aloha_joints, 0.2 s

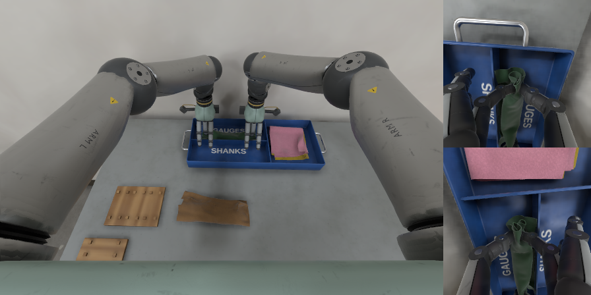R joints 92 5 -126 49 -65 26 -40, 654 -126 51, -6 0 -100, -100 3 6, 1, tips 0 -12 144, 23 89 140, 0 7 145, -23 84 143. L joints 91 -7 -136 39 -60 38 -37, 663 63 51, -6 0 -100, 100 -4 -6, 1, tips 0 11 143, 23 -78 145, 0 -7 143, -23 -89 140. Torso joints 814. Base. Head 0 54. Camera 130 0 671, 58 0 -82, 0 -100 0
[1.593, -0.127, -2.373, 0.682, -1.051, 0.658, -0.654, 0.00, 0.000, 0.011, 0.143, 0.023, -0.078, 0.145, 0.000, -0.007, 0.143, -0.023, -0.089, 0.140, 1.603, 0.083, -2.195, 0.854, -1.142, 0.462, -0.693, 0.01, 0.000, -0.012, 0.144, 0.023, 0.089, 0.140, 0.000, 0.007, 0.145, -0.023, 0.084, 0.143, 0.814, 0.000, 0.000, 0.000, -0.001, 0.949]

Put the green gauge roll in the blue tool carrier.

[1.538, -0.207, -2.498, 0.509, -1.017, 0.791, -0.671, 0.00, 0.000, -0.005, 0.135, 0.023, -0.078, 0.145, 0.000, 0.015, 0.131, -0.023, -0.089, 0.139, 1.571, 0.016, -2.250, 0.712, -1.136, 0.535, -0.741, 0.00, 0.000, 0.006, 0.135, 0.023, 0.089, 0.140, 0.000, -0.019, 0.130, -0.023, 0.089, 0.140, 0.814, 0.000, 0.000, 0.000, -0.003, 0.949]
